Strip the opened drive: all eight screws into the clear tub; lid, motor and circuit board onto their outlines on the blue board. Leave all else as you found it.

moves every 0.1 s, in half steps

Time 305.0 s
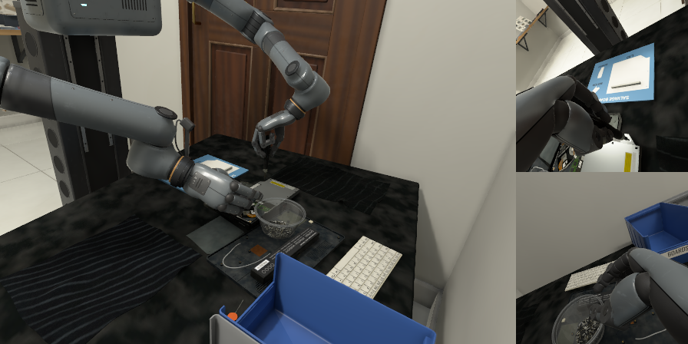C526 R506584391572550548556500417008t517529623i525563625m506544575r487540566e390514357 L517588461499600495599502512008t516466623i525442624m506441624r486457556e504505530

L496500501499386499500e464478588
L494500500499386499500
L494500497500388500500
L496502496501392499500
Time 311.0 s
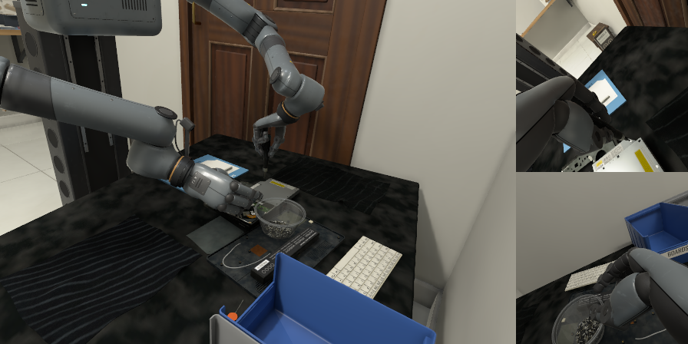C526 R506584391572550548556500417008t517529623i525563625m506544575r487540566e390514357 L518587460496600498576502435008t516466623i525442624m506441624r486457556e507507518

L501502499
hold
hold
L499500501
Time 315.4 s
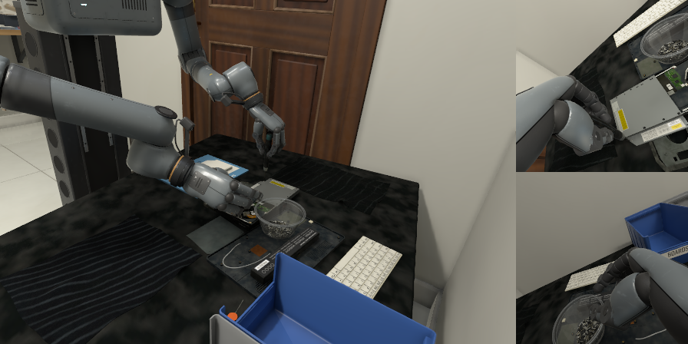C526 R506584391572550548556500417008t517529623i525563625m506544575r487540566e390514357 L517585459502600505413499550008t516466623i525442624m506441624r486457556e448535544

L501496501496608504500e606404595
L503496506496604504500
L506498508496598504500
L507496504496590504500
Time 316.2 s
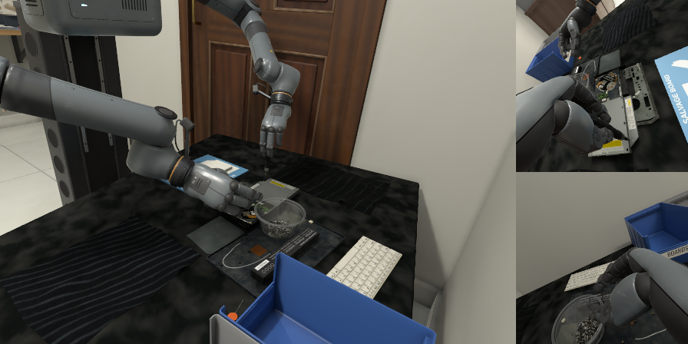C526 R506584390572550548556500417008t517529623i525563625m506544575r487540566e390514357 L517586459501600500530499595008t516466623i525442624m506441624r486457556e494495554

L496498499496588504500
L501498504496600504500
L504498504494606506500
L504500501494608506500
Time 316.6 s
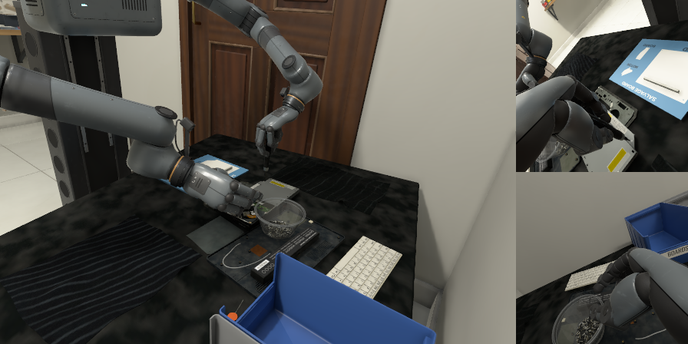C526 R506584391572550548556500417008t517529623i525563625m506544575r487540566e390514357 L518586460498600497587503550008t516466623i525442624m506441624r486457556e500501542

L503500500497608503500e537520413
L503498500497610503500
L503498500497610500500
L500500500496610499500
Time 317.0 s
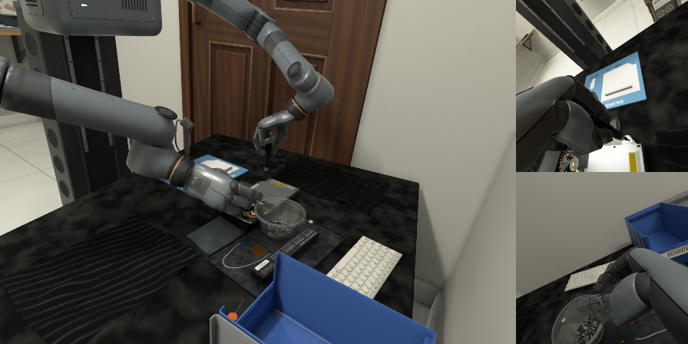C526 R506584390572550548556500417008t517529623i525563625m506544575r487540566e390514357 L518587460495600497596504471008t516466623i525442624m506441624r486457556e507504525

L499500499499592499500
L497502500499562499500
L497504500499534499500e506494486
L499504501
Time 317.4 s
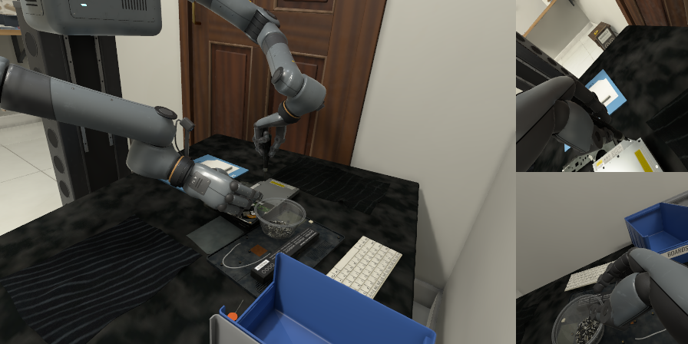C526 R506584391572550548556500417008t517529623i525563625m506544575r487540566e390514357 L518587460495600498576502436008t516466623i525442624m506441624r486457556e509504518

R501500501
R500500500 L499502499500500500500
hold
hold
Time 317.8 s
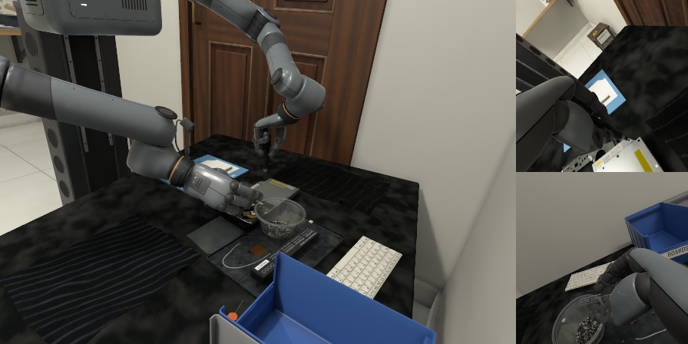C526 R506584391572550548556500417008t517529623i525563625m506544575r487540566e390514357 L518587460495600498576502436008t516466623i525442624m506441624r486457556e509504518

hold
hold
hold
hold
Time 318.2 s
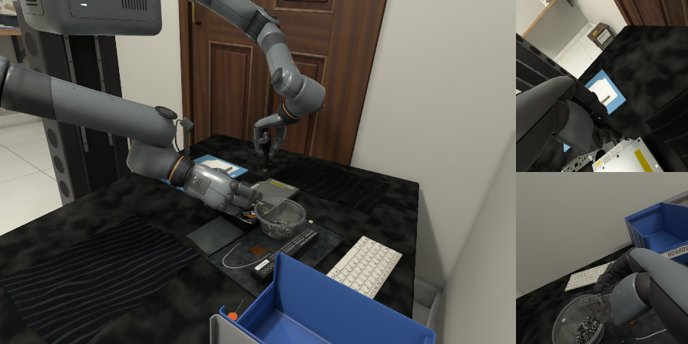C526 R506584391572550548556500417008t517529623i525563625m506544575r487540566e390514357 L518587460495600498576502436008t516466623i525442624m506441624r486457556e509504518

hold
hold
L500502500
hold
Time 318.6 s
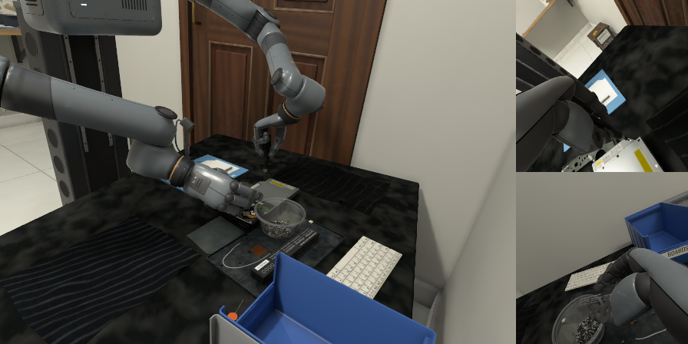C526 R506584391572550548556500417008t517529623i525563625m506544575r487540566e390514357 L518588460495600498576502436008t516466623i525442624m506441624r486457556e509504518

L500502500
hold
hold
hold
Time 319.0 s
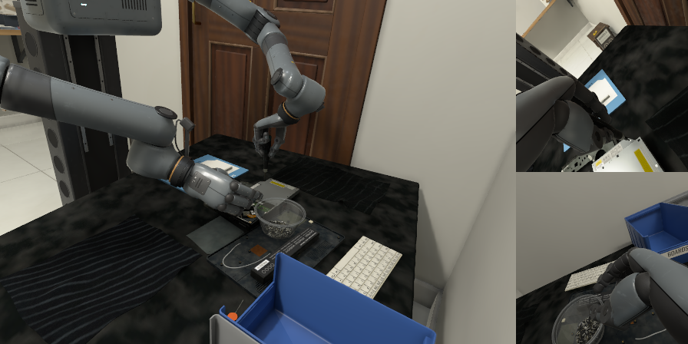C526 R506584391572550548556500417008t517529623i525563625m506544575r487540566e390514357 L518588460495600498576502436008t516466623i525442624m506441624r486457556e509504517

L499502501499482499500
L499502501499458499500
L499502504500428500500
R500500500 L499502504500404500500
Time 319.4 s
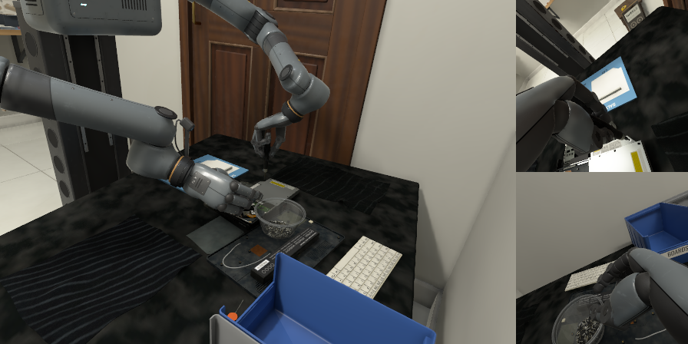C526 R506584391572550548556500417008t517529623i525563625m506544575r487540566e390514357 L517588461497600497595502470008t516466623i525442624m506441624r486457556e507505522

L499502504500392500500
L497500503500388500500
L497500500500390500500e468478584
L496500499500390500500
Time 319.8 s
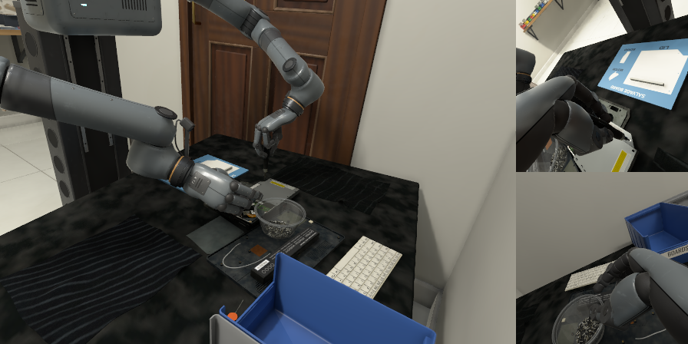C526 R506584391572550548556500417008t517529623i525563625m506544575r487540566e390514357 L517588461501600496587501549008t516466623i525442624m506441624r486457556e502502539

L496500499499390499500
L496502499500392497500
L496500496500404497500
L496500493499416499500e464490543
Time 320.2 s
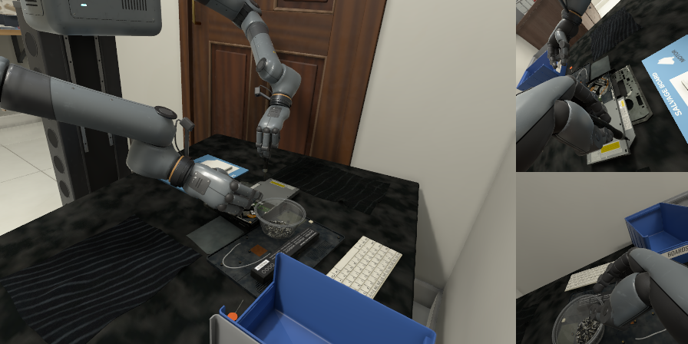C526 R506584391572550548556500417008t517529623i525563625m506544575r487540566e390514357 L516587460504600498530500595008t516466623i525442624m506441624r486457556e494495553

L500500497497424500500e448520539
L506500503497426500500
L506502506499420499500e396588529
L504502507500412497500e363622511
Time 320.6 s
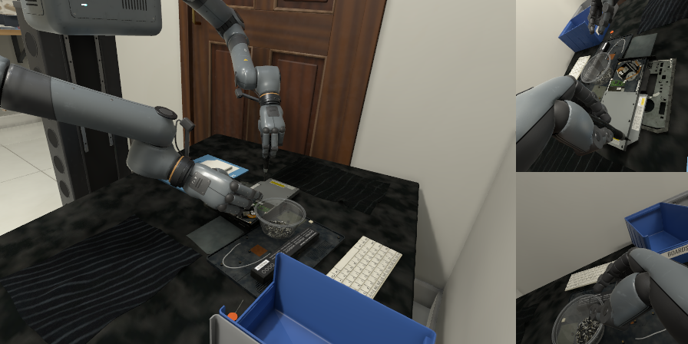C526 R506584391572550548556500417008t517529623i525563625m506544575r487540566e390514357 L517587460503600500472501596008t516466623i525442624m506441624r486457556e479505560

L501502504500402497500e344634476
L499502499501394496500
L497502494503390497500
L500502494503390497500
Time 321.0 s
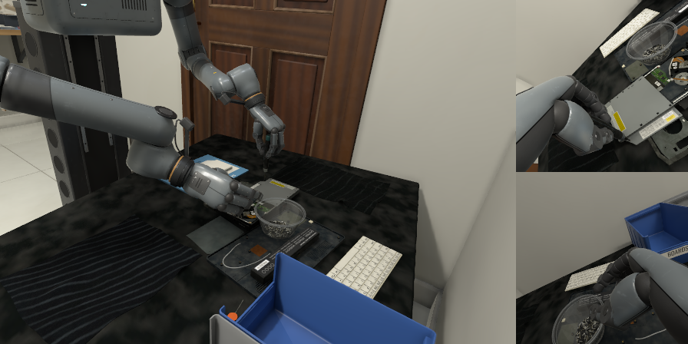C526 R506584391572550548556500417008t517529623i525563625m506544575r487540566e390514357 L517586459503600502413502549008t516466623i525442624m506441624r486457556e448532548

L501504496501394499500e423566382
L501504499501398499500
L500500500503414497500e494528415
L500494500501434499500e528514454
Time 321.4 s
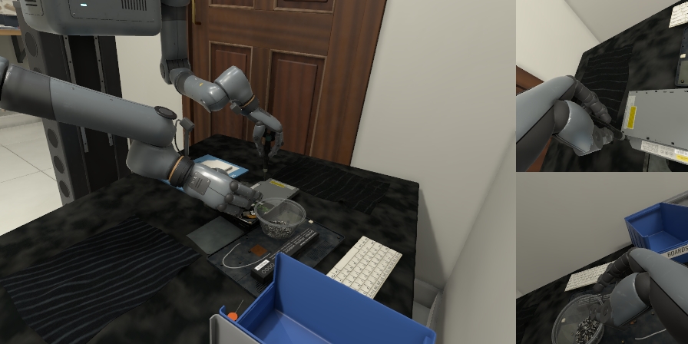C526 R506584390572550548556500417008t517529623i525563625m506544575r487540566e390514357 L517586459501600504402502482008t516466623i525442624m506441624r486457556e437543526

L503492500503482500500e538500507
L501494499503550503500e537480565
L500496500503594506500
L500496500500610508500e555444613
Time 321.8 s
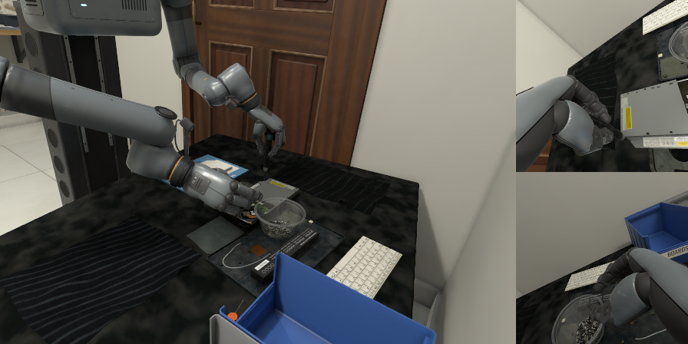C526 R506584391572550548556500417008t517529623i525563625m506544575r487540566e390514357 L517585459501600506403499522008t516466623i525442624m506441624r486457556e445539536

L501496499499612507500
L503498500497610506500e596410597
L504498504496606507500
L509496508494600506500
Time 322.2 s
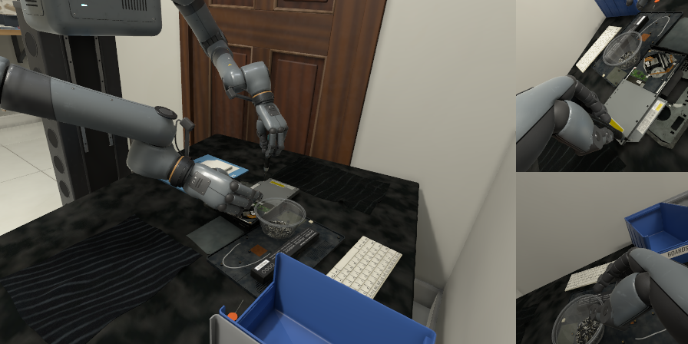C526 R506584391572550548556500417008t517529623i525563625m506544575r487540566e390514357 L518586459501600505449496586008t516466623i525442624m506441624r486457556e465521556

L509496508494592506500
L503496500494586506500
L501494493494580503500
L497494492494578503500
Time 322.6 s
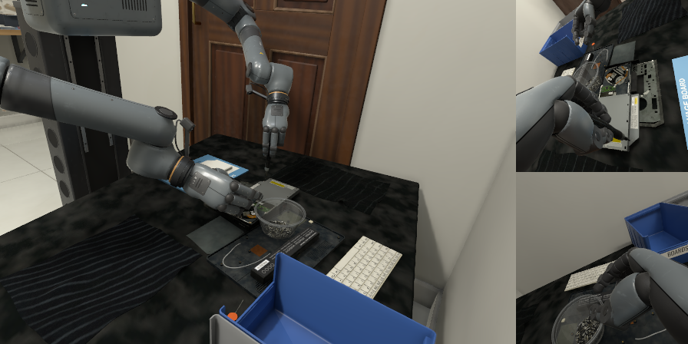C526 R506584390572550548556500417008t517529623i525563625m506544575r487540566e390514357 L518586459501600502510498599008t516466623i525442624m506441624r486457556e489498557

L493496493496580504500
L493498496494586506500
L501500501494598506500
L506500506494608506500
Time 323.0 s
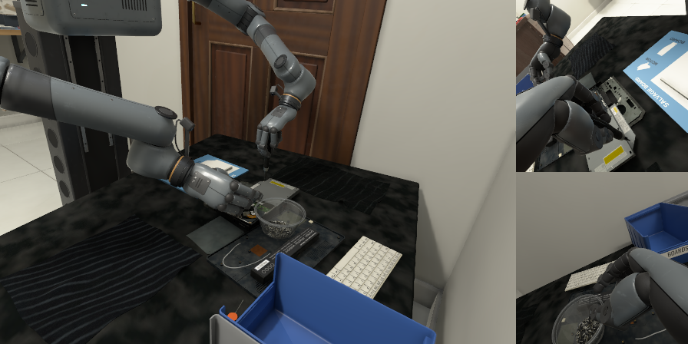C526 R506584391572550548556500417008t517529623i525563625m506544575r487540566e390514357 L517586460499600499571502571008t516466623i525442624m506441624r486457556e498500546

L506498503494610506500
L503498500494610506500e540518411
L503498500496610504500
L503498500496610501500
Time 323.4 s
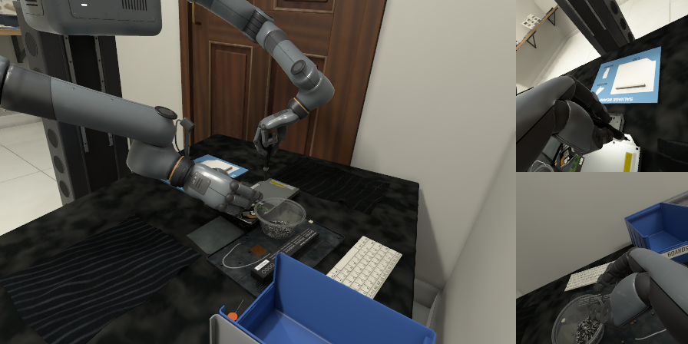C526 R506584390572550548556500417008t517529623i525563625m506544575r487540566e390514357 L518586460494600498600505496008t516466623i525442624m506441624r486457556e505504529

L500500500494612500500
L497500500496598499500
L496502499497568497500
L497504500497540497500
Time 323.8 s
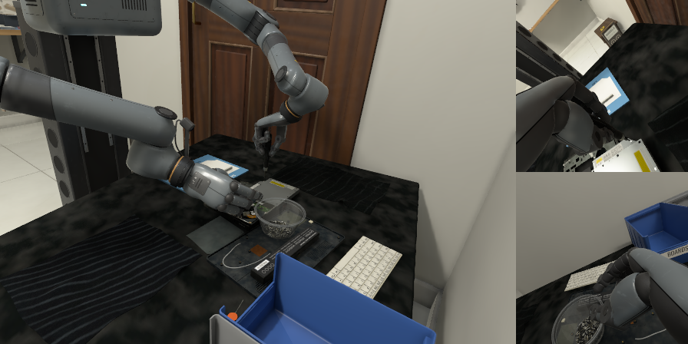C526 R506584390572550548556500417008t517529623i525563625m506544575r487540566e390514357 L518587460495600498579503439008t516466623i525442624m506441624r486457556e508505519

L499504501
R501500501 L499502501500504497500
R500500500 L499502499
L499502499500500500500
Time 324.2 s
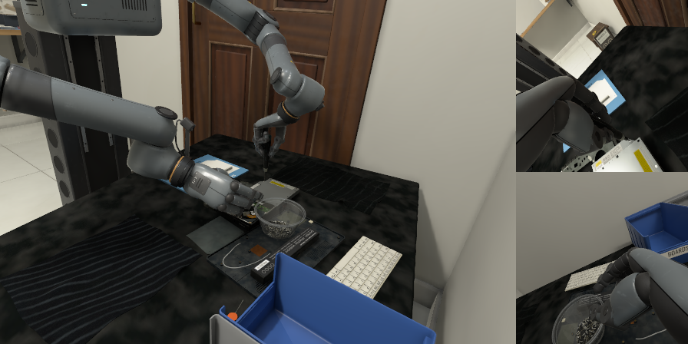C526 R506584391572550548556500417008t517529623i525563625m506544575r487540566e391514357 L518587460496600498576502435008t516466623i525442624m506441624r486457556e508505518

hold
L500500500
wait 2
L499498499
L499496499
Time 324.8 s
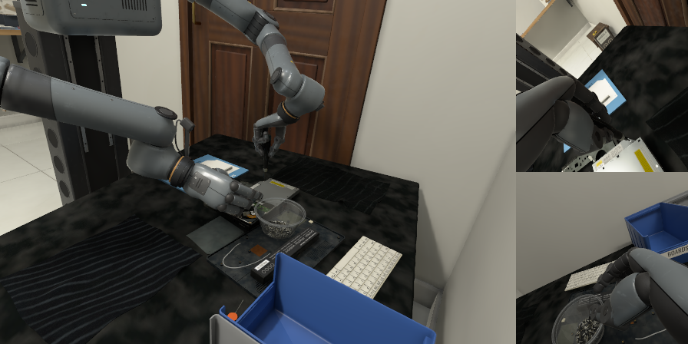C526 R506584391572550548556500417008t517529623i525563625m506544575r487540566e390514357 L518587460496600498576502435008t516466623i525442624m506441624r486457556e508505518

L500498500
L500502500
hold
hold
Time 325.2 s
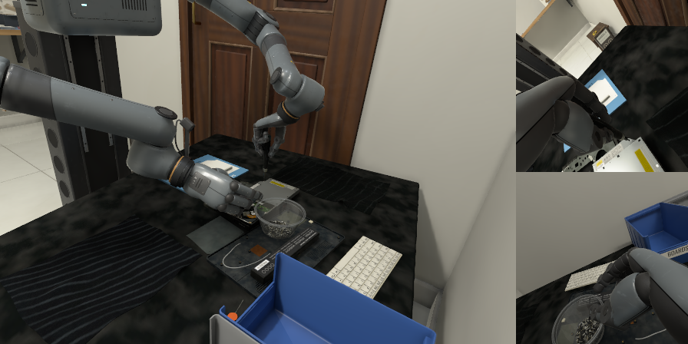C526 R506584391572550548556500417008t517529623i525563625m506544575r487540566e390514357 L518587460496600498576502435008t516466623i525442624m506441624r486457556e508506518

hold
L501498501
L501496501
L500498500
L500502500
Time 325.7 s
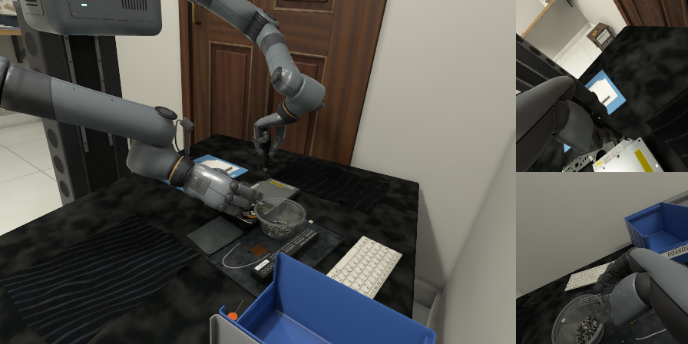C526 R506584391572550548556500417008t517529623i525563625m506544575r487540566e390514357 L518587460496600498576502435008t516466623i525442624m506441624r486457556e508505518

hold
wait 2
L500502500
L500504500
hold
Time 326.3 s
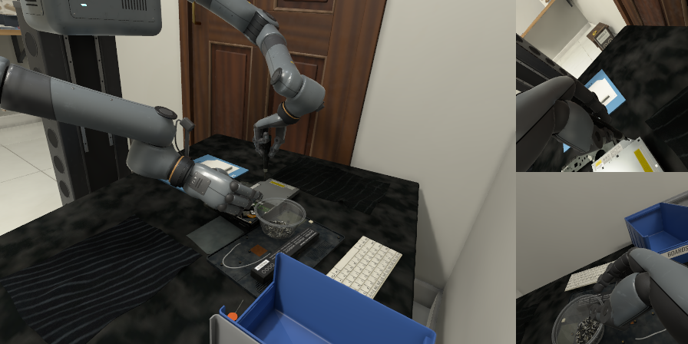C526 R506584391572550548556500417008t517529623i525563625m506544575r487540566e390514357 L518588460496600498576502435008t516466623i525442624m506441624r486457556e508506518

hold
hold
L500502500500480500500
L499502501500458500500
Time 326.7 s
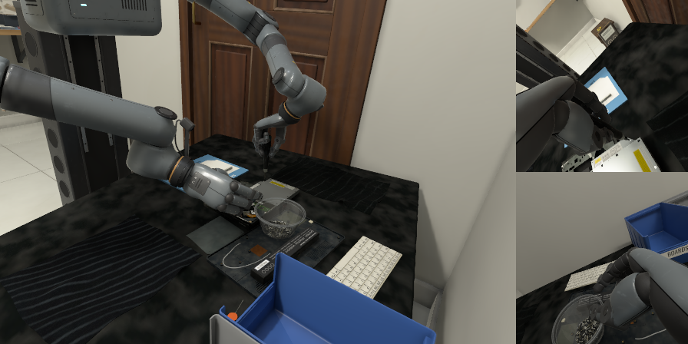C526 R506584390572550548556500417008t517529623i525563625m506544575r487540566e390514357 L518588460496600498580502440008t516466623i525442624m506441624r486457556e508506518

L499502504500434500500e493494535
L499500504500414500500
L499500501499406499500
L497502503499408499500
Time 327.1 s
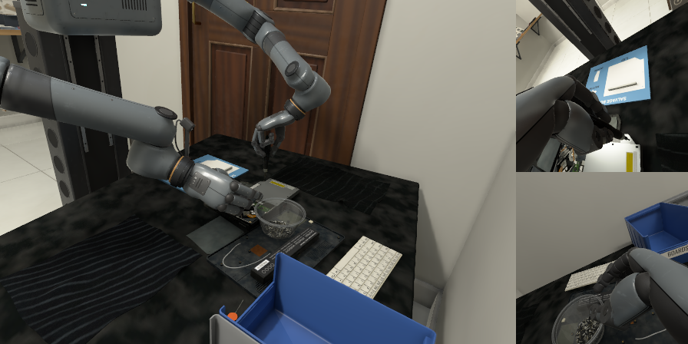C526 R506584391572550548556500417008t517529623i525563625m506544575r487540566e390514357 L517588461499600496600502502008t516466623i525442624m506441624r486457556e505505528

L497500503500412500500
L497500500500414500500
L499502499499416499500
L497502500499416499500e471474561
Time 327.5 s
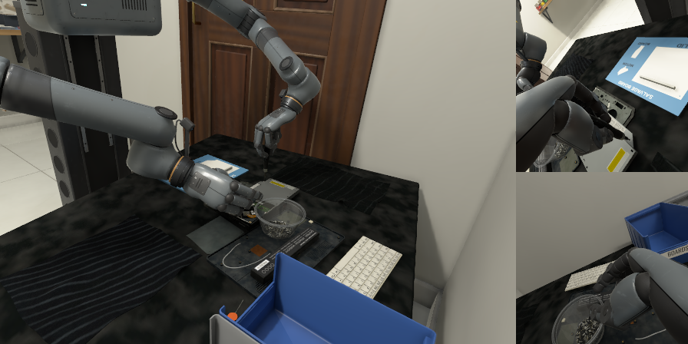C526 R506584391572550548556500417008t517529623i525563625m506544575r487540566e390514357 L517588461501600496579501561008t516466623i525442624m506441624r486457556e499502543

L496500499500418500500
L497500497500420500500
L497502497499424499500
L499502499499432499500
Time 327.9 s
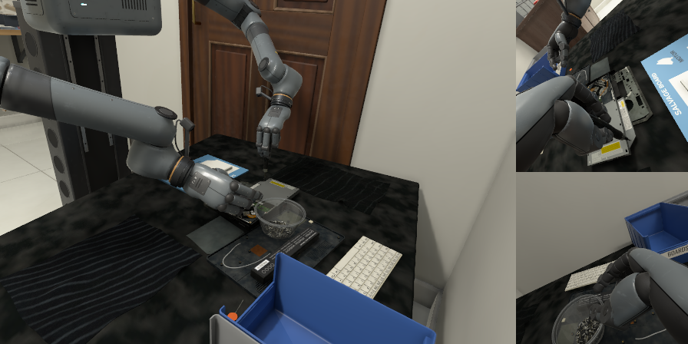C526 R506584391572550548556500417008t517529623i525563625m506544575r487540566e390514357 L516587460503600497533501594008t516466623i525442624m506441624r486457556e494496553

L499502499499438499500
L500502500499444499500
L500500500499444499500e439548527
L501502501499438499500
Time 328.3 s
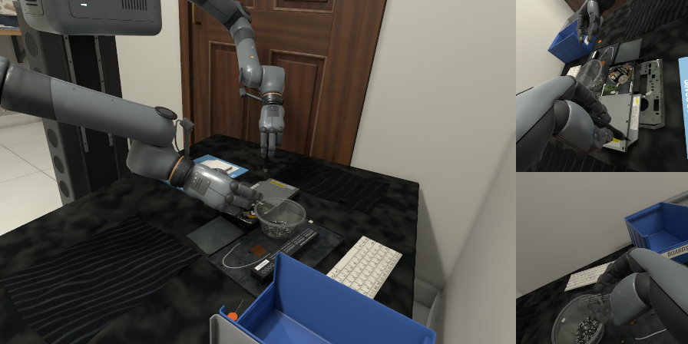C526 R506584390572550548556500417008t517529623i525563625m506544575r487540566e390514357 L516587460504600499490502599008t516466623i525442624m506441624r486457556e485500559

L503502503500430497500
L501502501500424497500
L500502500501420499500
L500502497501420499500
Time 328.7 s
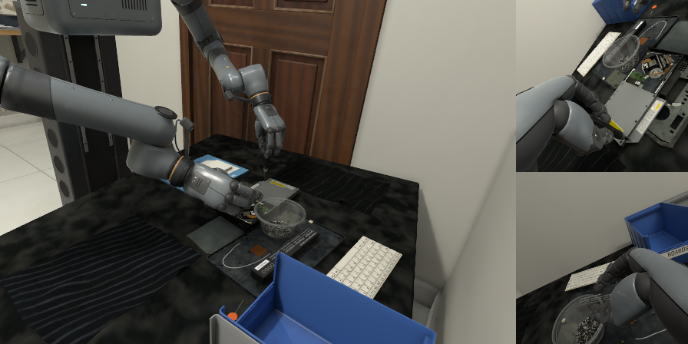C526 R506584391572550548556500417008t517529623i525563625m506544575r487540566e390514357 L517586460504600501438502579008t516466623i524442624m506441624r486457556e461521558

L500502497501420499500
L500502497501418499500
L500502497503418497500
L501502499503420497500
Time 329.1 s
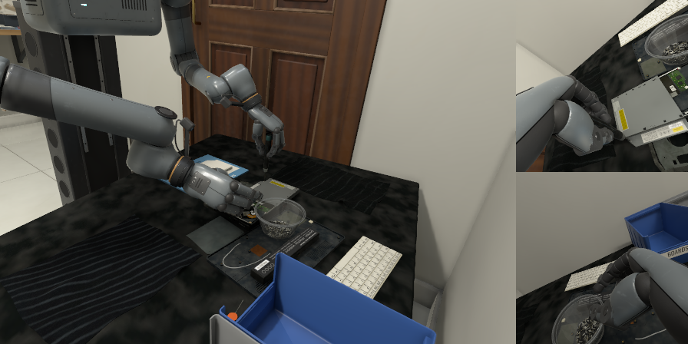C526 R506584391572550548556500417008t517529623i525563625m506544575r487540566e390514357 L517586459503600503404502529008t516466623i525442624m506441624r486457556e442537541

L501504499501420499500
L501502499501422499500e485528418
L500496500501434499500e518516448
L500490500501448499500e534510471
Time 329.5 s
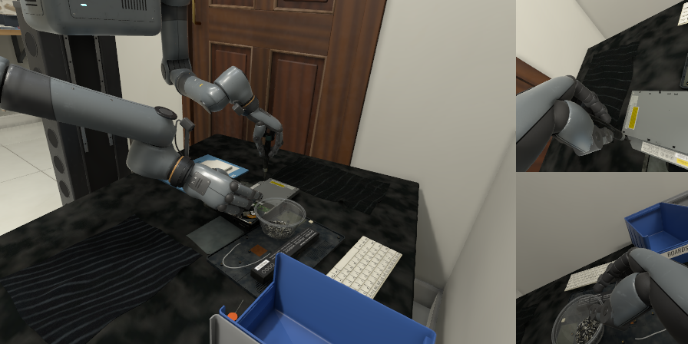C526 R506584390572550548556500417008t517529623i525563625m506544575r487540566e390514357 L517586459501600504403502477008t516466623i525442624m506441624r486457556e438543525

L501486501501472499500e525504486
L500482500e511502494
hold
L500496500
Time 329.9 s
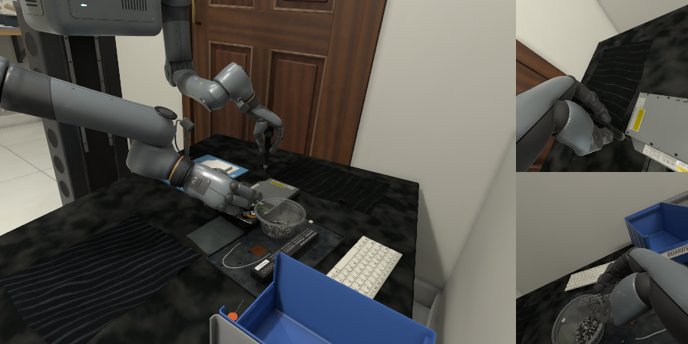C526 R506584391572550548556500417008t517529623i525563625m506544575r487540566e390514357 L517583459501600505405503470008t516466623i525442624m506441624r486457556e441544523

hold
hold
hold
hold
